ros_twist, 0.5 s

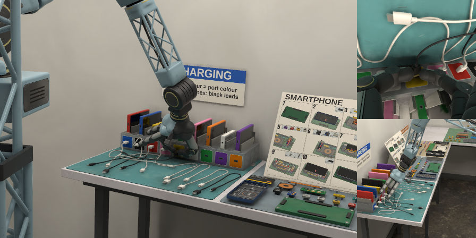R 761 -360 29, 53 6 -84, 24 95 22, 9, tips 0 -18 158, 30 126 156, 0 15 160, -30 127 155. Camera -938 -542 495, 97 10 -20, 12 -99 5

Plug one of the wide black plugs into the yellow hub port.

twist: {linear: {x: 0.004, y: -0.001, z: 0.001}, angular: {x: 0.00, y: 0.00, z: 0.00}}
gripper: {position: 0.000}
thumb: {thumb_x: 0.000, thumb_y: 0.000, thumb_z: 0.000}
index: {index_x: 0.000, index_y: 0.000, index_z: 0.000}
middle: {middle_x: 0.000, middle_y: 0.000, middle_z: 0.000}
ring: {ring_x: 0.000, ring_y: 0.000, ring_z: 0.000}
